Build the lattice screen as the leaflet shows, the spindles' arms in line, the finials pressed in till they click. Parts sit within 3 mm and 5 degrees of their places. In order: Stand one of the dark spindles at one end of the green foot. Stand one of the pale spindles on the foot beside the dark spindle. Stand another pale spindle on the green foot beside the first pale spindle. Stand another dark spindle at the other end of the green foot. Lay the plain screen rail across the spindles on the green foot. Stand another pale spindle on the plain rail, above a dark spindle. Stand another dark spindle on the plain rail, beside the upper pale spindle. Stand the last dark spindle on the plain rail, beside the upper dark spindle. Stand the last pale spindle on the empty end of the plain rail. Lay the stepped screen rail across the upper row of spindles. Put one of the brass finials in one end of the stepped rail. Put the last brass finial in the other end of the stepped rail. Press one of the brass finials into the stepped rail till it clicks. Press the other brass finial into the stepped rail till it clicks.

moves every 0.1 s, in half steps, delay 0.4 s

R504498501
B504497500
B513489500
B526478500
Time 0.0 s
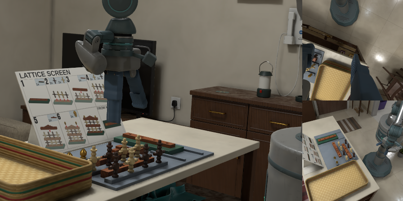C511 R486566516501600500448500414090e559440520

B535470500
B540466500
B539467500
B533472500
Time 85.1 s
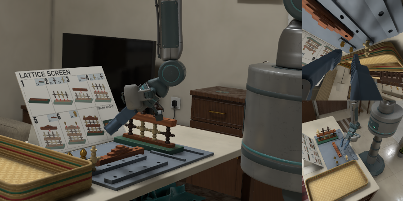C511 R475595608431572507490499401030e520453603

hold
R501498496
hold
hold
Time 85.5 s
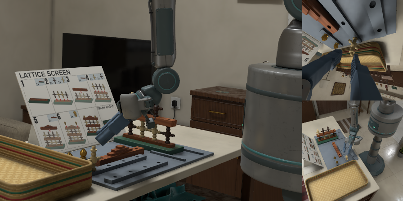C511 R470599596430571491512499401030e517458601

R488518498
R475536498
R473538499
R478528501501500498500
R489514501
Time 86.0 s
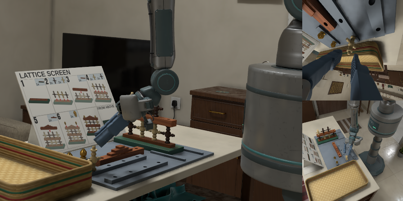C511 R470599595430571489514499401030e516458601

hold
hold
hold
hold
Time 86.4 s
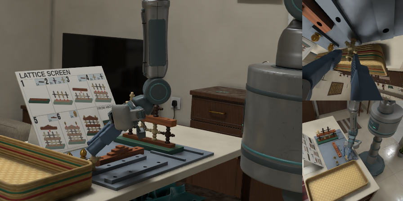C511 R464607595431571489514499401030e513466599

R502498501
hold
R504496501
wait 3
R503498499500500500470
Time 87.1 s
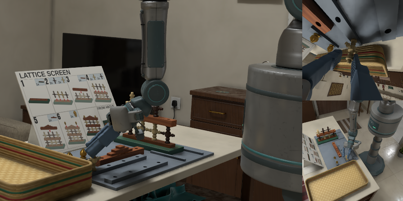C511 R464608595431571489514499401030e513466599

hold
hold
hold
R500486500
R500464500
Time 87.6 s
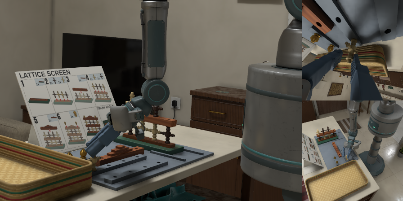C511 R464607595431571489514499401022e513466599

R502438501500508500500
R504416501500522500500
R509410511500532500500
R520422528500536500500
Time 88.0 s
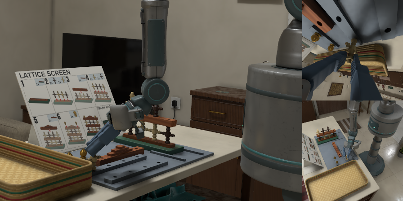C511 R464606595431571489514499401017e513465599

R531440546500538500500
R540456562502540501500
R550466572502540501500
R556470578500538500500
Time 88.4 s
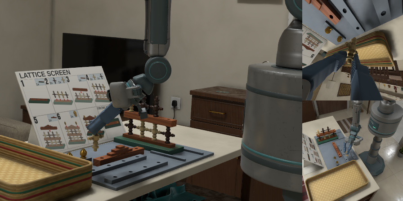C511 R465589597430572501497499400017e516450594

R557474580500538500500
R559476581502540501500
R559476581503540499500
R559474581501540498500
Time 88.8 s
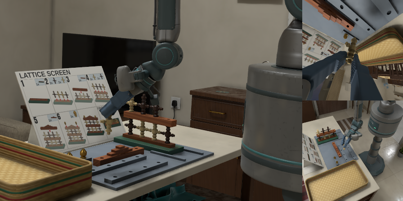C511 R474580610433572521469499405017e522440593

R559476581501538498500
R559476581502540501500
R559476581502540501500
R560474579501540498500
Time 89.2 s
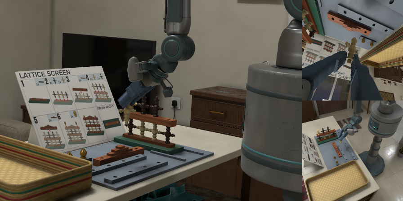C511 R486575628442572539444499417017e528434598

R560476579501540498500
R560476579503540499500
R560482577503538499500
R558490572500538500500
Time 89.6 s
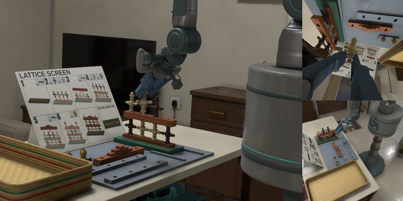C511 R499570645455572554423499437017e535430603

R552508566500538500500
R546532558501538498500
R535546541503530499500
R521546524503520499500
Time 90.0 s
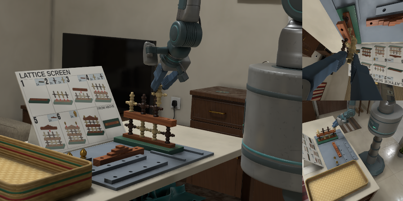C511 R511566662472572564408499461017e542426606

R511532510
R504514501500504500500
hold
hold
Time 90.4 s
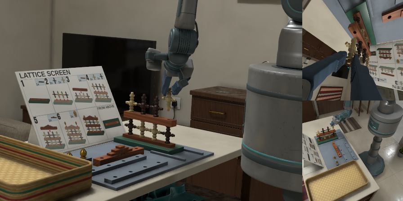C511 R520573673489572569401500484017e542432613

hold
hold
R501498496
hold
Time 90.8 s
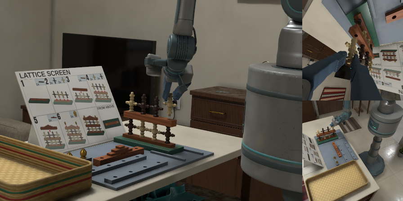C511 R521577674491572569401500487017e540437615

R499496496
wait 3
R503508499
R501520496502500501500
R501524496
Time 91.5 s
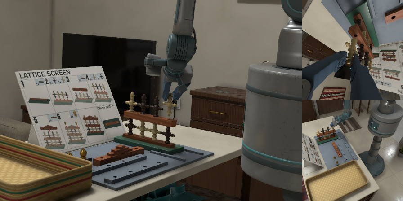C511 R521577673491572569401500487017e540437615

R501520498
R501512498
hold
hold
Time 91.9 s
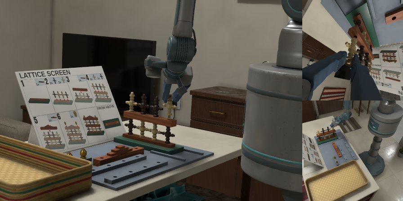C511 R521579673491572569401500487017e539439616

hold
R501500496500500500512
hold
hold
